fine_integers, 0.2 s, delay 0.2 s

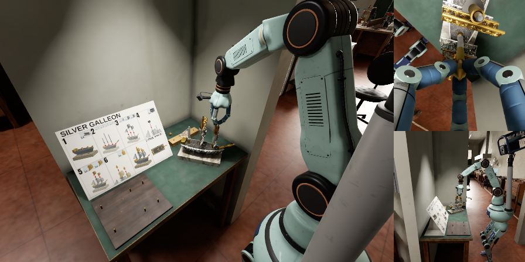R 447 -115 230, 3 4 -100, 34 -94 -3, 8, tips 0 -11 146, 11 6 146, -11 6 146. Base. Camera -10 448 705, 58 -56 -60, -67 -74 5
44726,-11458,22953,-30587,-5380,-540,787,0,-1129,14584,1058,594,14587,-1059,642,14554,0,0,0

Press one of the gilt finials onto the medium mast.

44743,-11396,22548,-30591,-5388,-553,0,0,-1,14014,-372,-366,13686,333,-217,13722,20,-4,0
